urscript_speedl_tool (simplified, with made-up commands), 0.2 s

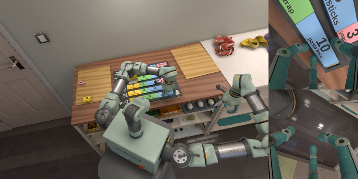R 440 876 498, 0 100 0, 100 0 10, 48, tips 0 -54 147, 18 11 147, -19 10 147. L 141 1001 708, -1 100 1, -17 -2 99, 47, tips 0 52 146, 18 -11 146, -18 -10 146. Base. Camera 1041, -8 79 61, 99 10 0

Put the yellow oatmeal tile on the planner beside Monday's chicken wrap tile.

right: speedl(in_tool([0.000, 0.000, 0.000, 0.00, 0.00, 0.00]), a=5)
right: rq_move(168)
right: set_thumb([0.000, 0.000, 0.000])
right: set_index([0.000, 0.000, 0.000])
right: set_middle([0.000, 0.000, 0.000])
left: speedl(in_tool([0.008, 0.005, -0.087, 0.00, 0.00, 0.00]), a=5)
left: rq_move(172)
left: set_thumb([0.000, 0.000, 0.000])
left: set_index([0.000, 0.000, 0.000])
left: set_middle([0.000, 0.000, 0.000])
set_base([0.000, 0.000, 0.00])
